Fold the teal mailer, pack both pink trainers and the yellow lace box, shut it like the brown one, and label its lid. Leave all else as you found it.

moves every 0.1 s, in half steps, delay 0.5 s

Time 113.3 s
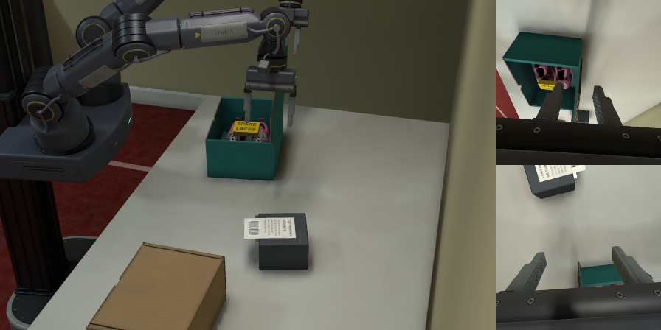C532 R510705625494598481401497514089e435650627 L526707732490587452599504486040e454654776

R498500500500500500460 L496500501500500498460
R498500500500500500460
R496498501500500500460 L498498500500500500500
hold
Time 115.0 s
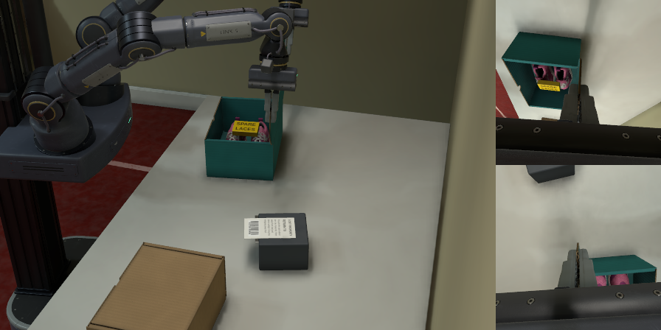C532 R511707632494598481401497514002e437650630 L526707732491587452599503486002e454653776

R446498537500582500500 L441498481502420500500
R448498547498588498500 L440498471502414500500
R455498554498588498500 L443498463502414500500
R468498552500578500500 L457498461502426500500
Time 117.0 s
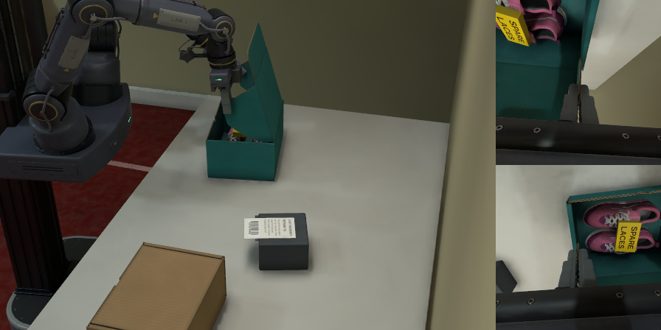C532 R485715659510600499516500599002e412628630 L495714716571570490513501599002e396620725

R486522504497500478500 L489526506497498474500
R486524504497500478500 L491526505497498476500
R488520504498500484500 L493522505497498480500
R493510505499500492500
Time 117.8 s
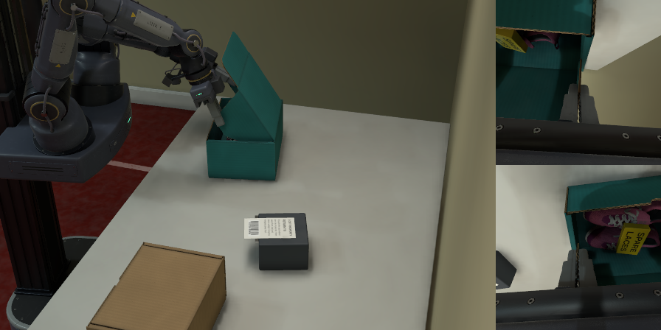C532 R480724659538592494514500599002e403623632 L490722717587547486515500599002e384664678

hold
R497496504
hold
hold
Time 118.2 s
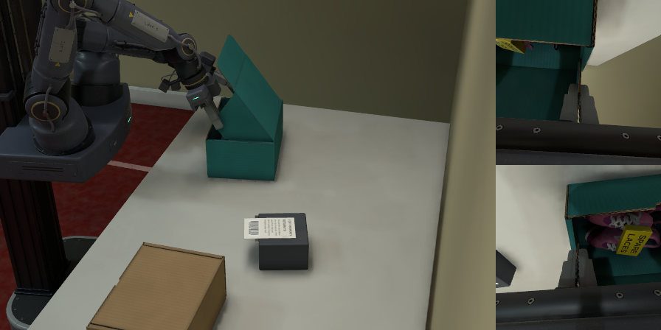C532 R480725659540591494514500599002e403623632 L490723717588545487515500599002e384665678

hold
R499496504502500500540
R499496504502500500540
R498496502500500500540
R496498502500500500540 L498500502500500498500
R498500502500500500531
hold
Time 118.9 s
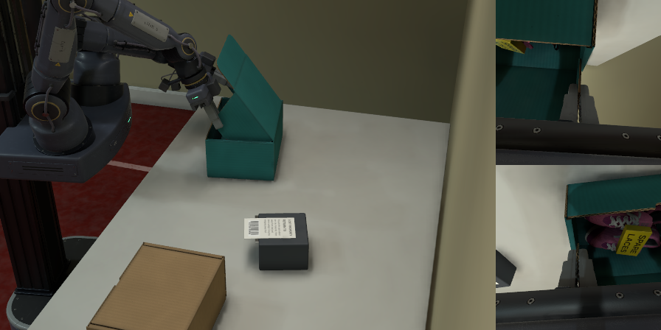C532 R480725659540591494515500599002e403623632 L490723717588545487515500599002e384665678

hold
hold
R492486501
R478452503500498500500
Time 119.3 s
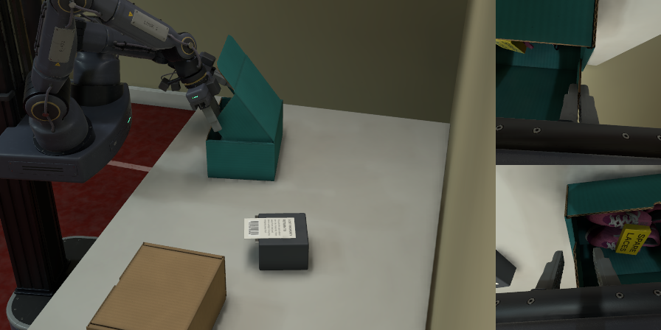C532 R479725659540591494515500599053e403623632 L490724717589545487515500599002e384666677

R467422496498488502500
R462412473493468509500
R468412452490448513500
R474416443488434516500
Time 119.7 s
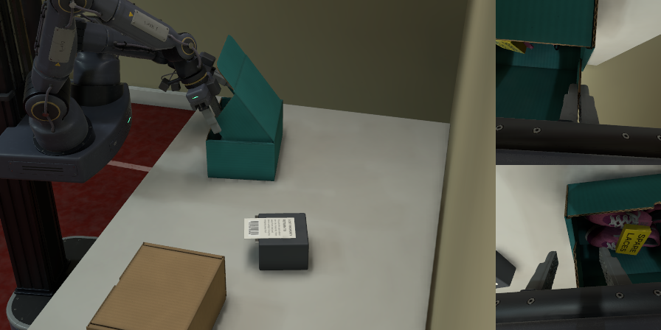C532 R479724659540592494515500599056e402622632 L490724717589545487515500599002e384666677

R485418443488426518500
R511420462484418520500e514508484
R543424488482410520500e570520483
R572434515482408520500
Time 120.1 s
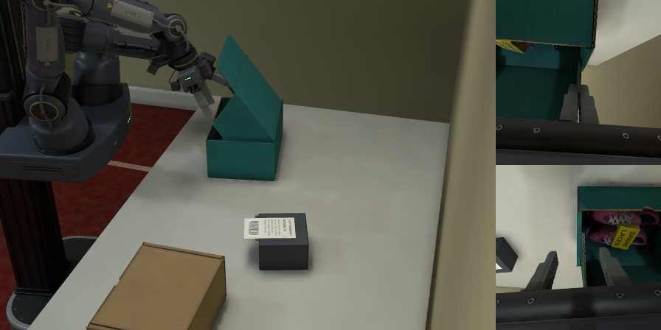C532 R472707654536593498493504600056e386620627 L490724717589545487515500599002e384666677

R589440537482408520500
R584462560484422518500
R569486580488440514500
R548506593491458509500
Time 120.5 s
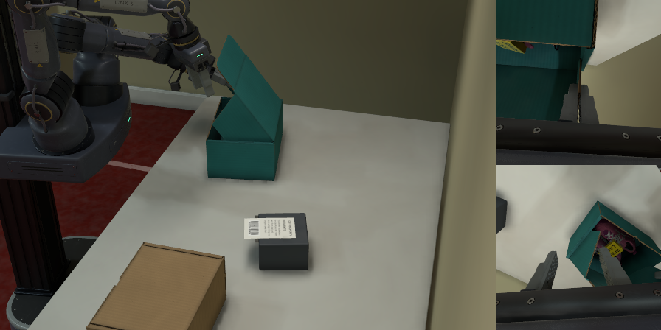C532 R474689646521598506437509577056e387621624 L489724717589545487514500599002e384666677

R531522597493470505500
R507530582496482502500e540520531
R481534559498490500500e513506506
R466536531
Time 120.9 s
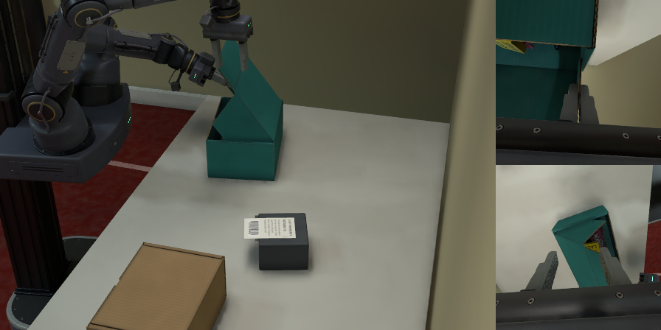C532 R492681656504600503404503529056e416631629 L490724717589545487514500599002e384666678

R460538517500498500500
R467544508e481488490
R474554505
R488558504
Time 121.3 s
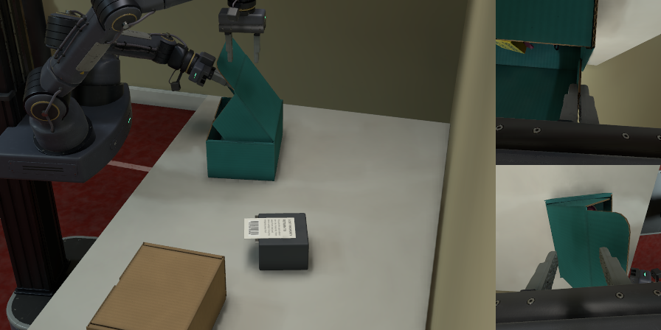C532 R494686673501600500401501513056e425635636 L490724717589545487515500599002e384666677

R502552502
R512546500
R518540498
R522532497
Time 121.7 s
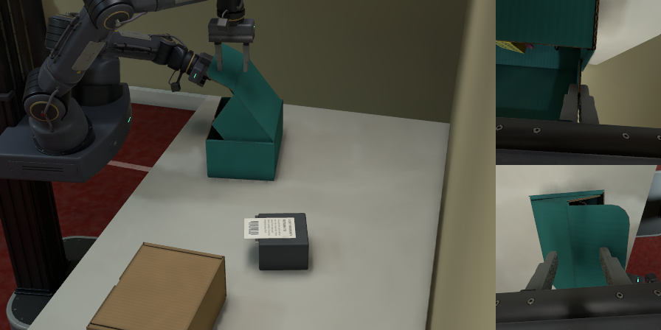C532 R487696675501600500401501512055e421632634 L489724717589544487515500599002e384667677

R522526497
R516518498
hold
hold
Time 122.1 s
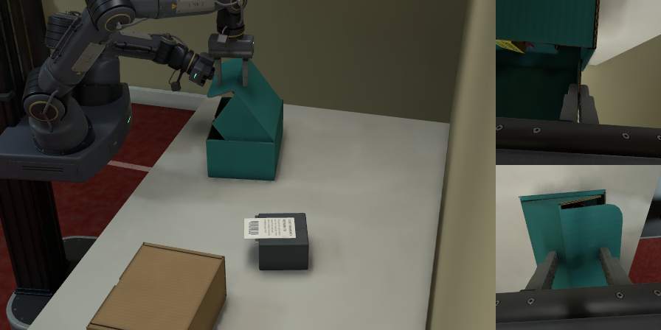C532 R489705675500600500401500512056e424635633 L490724717589544487514500599002e384666677

hold
L498496500500500500528
hold
hold
